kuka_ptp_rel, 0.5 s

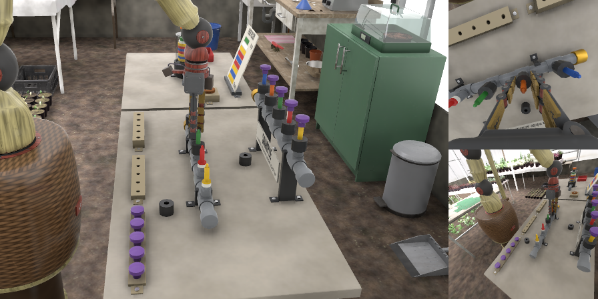R joints -22 10 36 97 1 38 31, 504 195 103, -1 0 -100, 16 99 0, 35. Torso joints 249. Camera 505 -1079 697, 6 89 -46, 100 -5 4

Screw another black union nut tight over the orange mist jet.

PTP_REL {A1 0.07, A2 -0.14, A3 0.10, A4 0.18, A5 0.22, A6 -0.59, A7 43.00}
GRIP(25.1)
